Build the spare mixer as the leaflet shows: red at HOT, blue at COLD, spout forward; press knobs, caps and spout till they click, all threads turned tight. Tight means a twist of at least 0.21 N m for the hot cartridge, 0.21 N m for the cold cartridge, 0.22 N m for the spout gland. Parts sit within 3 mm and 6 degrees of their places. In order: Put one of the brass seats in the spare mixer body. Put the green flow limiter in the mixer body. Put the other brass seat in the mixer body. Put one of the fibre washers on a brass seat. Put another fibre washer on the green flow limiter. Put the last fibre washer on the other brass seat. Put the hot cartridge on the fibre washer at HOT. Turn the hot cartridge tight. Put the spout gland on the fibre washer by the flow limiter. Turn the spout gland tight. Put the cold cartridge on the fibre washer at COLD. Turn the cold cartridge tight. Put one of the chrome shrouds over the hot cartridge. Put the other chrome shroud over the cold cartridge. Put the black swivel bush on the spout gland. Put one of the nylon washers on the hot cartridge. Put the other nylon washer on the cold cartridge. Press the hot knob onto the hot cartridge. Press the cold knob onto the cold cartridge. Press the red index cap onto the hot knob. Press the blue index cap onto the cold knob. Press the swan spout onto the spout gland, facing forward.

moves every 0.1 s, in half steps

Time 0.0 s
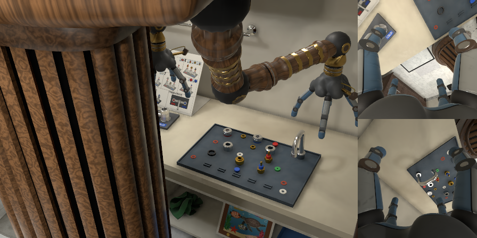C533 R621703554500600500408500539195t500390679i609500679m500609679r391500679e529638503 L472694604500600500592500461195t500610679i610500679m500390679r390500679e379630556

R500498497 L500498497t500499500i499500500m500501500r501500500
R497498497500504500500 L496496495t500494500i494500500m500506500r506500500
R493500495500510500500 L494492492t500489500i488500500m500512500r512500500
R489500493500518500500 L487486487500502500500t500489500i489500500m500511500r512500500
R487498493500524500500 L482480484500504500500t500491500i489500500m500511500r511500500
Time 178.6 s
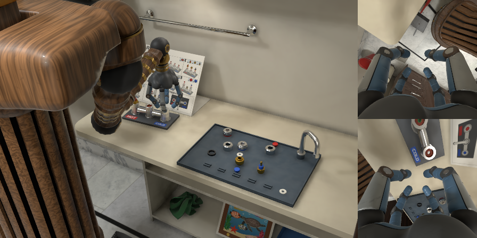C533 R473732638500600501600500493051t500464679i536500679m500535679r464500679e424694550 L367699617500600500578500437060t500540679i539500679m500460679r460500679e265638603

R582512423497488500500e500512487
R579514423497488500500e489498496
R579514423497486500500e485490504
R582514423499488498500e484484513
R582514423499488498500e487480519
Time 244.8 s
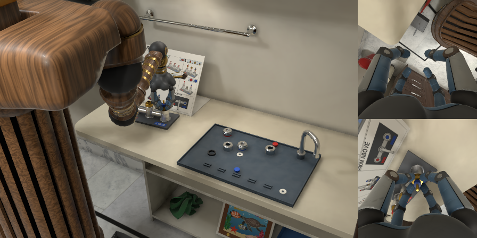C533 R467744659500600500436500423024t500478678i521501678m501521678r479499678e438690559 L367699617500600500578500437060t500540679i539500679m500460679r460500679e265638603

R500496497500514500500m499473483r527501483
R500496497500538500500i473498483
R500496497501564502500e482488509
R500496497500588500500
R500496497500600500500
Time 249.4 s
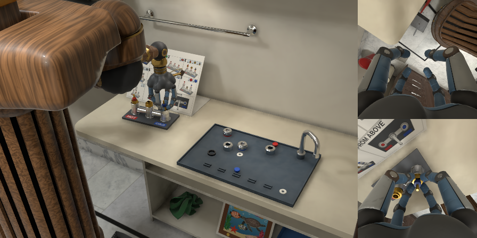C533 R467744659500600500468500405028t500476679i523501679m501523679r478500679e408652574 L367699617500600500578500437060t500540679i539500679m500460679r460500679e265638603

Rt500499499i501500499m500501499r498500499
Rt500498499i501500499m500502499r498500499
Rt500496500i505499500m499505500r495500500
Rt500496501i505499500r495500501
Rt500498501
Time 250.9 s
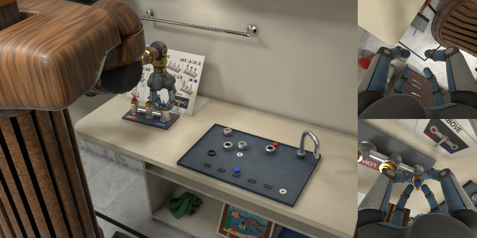C533 R467744659501600500575500433038t500471679i529500678m500529679r471500679e412664570 L367699617500600500578500437060t500540679i539500679m500460679r460500679e265638603

R502500496498402501500e516518497
R503498497500402503500
R500498497501400502500
R502498496500402500500e518520493
R500498497500402500500
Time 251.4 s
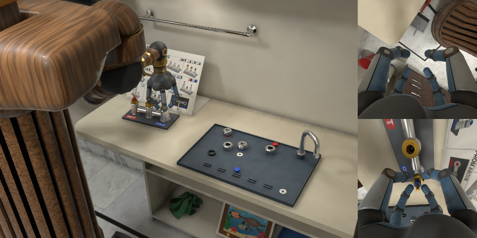C533 R467744659501600500598499522038t500471679i529500678m500529679r471500679e415671567 L367699617500600500578500437060t500540679i539500679m500460679r460500679e265638604

R502498499500402500500
R502500496500402500500e522518498
R500500497500402503500
R500498497498402501500
R502498496500402500500
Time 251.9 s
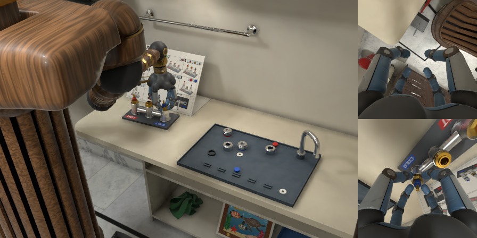C533 R467744659500600500540500592038t500471679i529500678m500529679r471500679e420677565 L367699617500600500578500437060t500540679i539500679m500460679r460500679e265638603

R503498497501400502500e522518495
R500498497501398502500
R500498497500398500500
R502500499500396500500e527514499
R502500499500400500500
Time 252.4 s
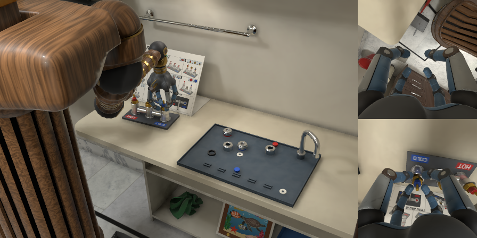C533 R467744659501600500446500584038t500471679i529500678m500529679r471500679e426683563 L367699617500600500578500437060t500540679i539500679m500460679r460500679e265638603

R500498497500406500500
R502498496500408500500
R502498499501402502500
R502500496500398503500
R502498496500398500500
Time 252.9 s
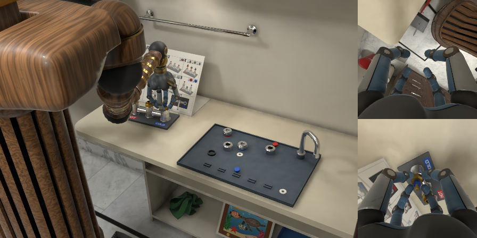C533 R467744659500600500400500507038t500471679i529500678m500529679r471500679e434688560 L367699617500600500578500437060t500540679i539500679m500460679r460500679e265638603

R500498497500398500500
R500498497501396502500e526506500
R502500496501402502500
R500498497500424500500
R502498499500448500500
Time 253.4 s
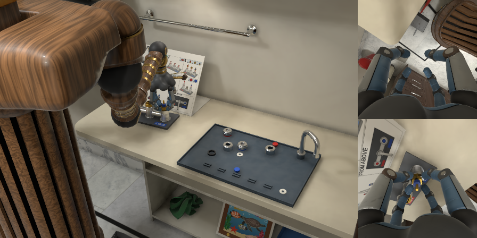C533 R467744659501600500433500426038t500471679i529500678m500529679r471500679e441691559 L367699617500600500578500437060t500540679i539500679m500460679r460500679e265638603

R502498499501474502500
hold
hold
hold
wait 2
R502500496
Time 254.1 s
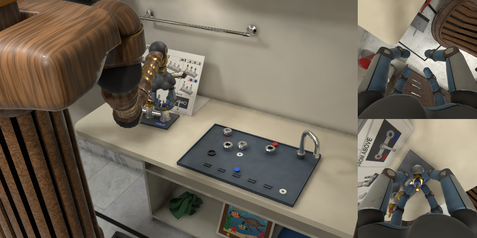C533 R467744659500600500442500419038t500471679i529500678m500529679r471500679e442692558 L367699617500600500578500437060t500540679i539500679m500460679r460500679e265638603

hold
hold
Rt500501500m500499500
Rt500505500i496500500m500495500r504500500
Rt500505500
Rt500505500i496500500m500495500r504500500
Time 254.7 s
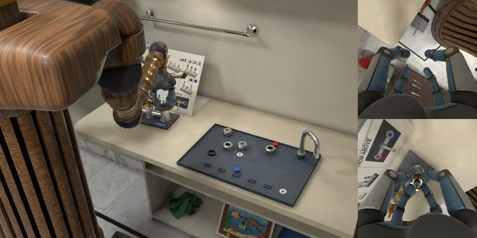C533 R467744659500600500442500419030t500475679i526500679m500525679r474500679e442692558 L367699617500600500578500437060t500540679i539500679m500460679r460500679e265638603

Rt500501500i496500500m500495500r505500500
Ri496500500m500499499r505500500
R500500497t500500499i495500500m500500499r505500500
Ri495500500r500500499
Rt500507497i493500496m500491496r507500496
